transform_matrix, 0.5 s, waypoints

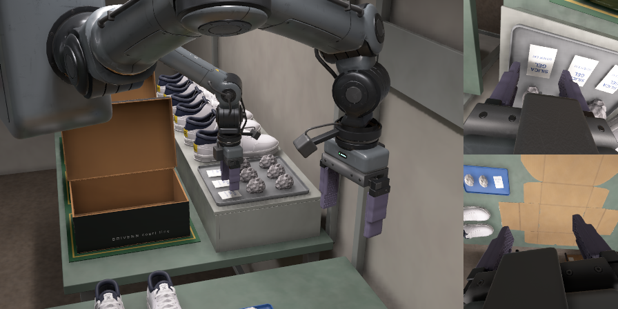R 332 -489 522, 0 0 -100, 0 -100 0, 94. L 564 266 188, 0 -1 -100, 19 98 0, 62. Base. Camera -258 -1105 1004, 47 78 -42, 86 -52 0
right matrix: 1.000 -0.001 0.000 0.332 -0.001 -1.000 0.000 -0.489 0.000 0.000 -1.000 0.522; gripper: 0.094
left matrix: -0.981 0.192 0.004 0.564 0.192 0.981 -0.005 0.266 -0.005 -0.005 -1.000 0.188; gripper: 0.062
base: 0.000 0.000 0.000

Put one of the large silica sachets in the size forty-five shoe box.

right matrix: 1.000 -0.001 0.000 0.331 -0.001 -1.000 0.000 -0.489 0.000 0.000 -1.000 0.521
left matrix: -0.981 0.192 0.003 0.562 0.192 0.981 -0.005 0.266 -0.004 -0.004 -1.000 0.154; gripper: 0.034
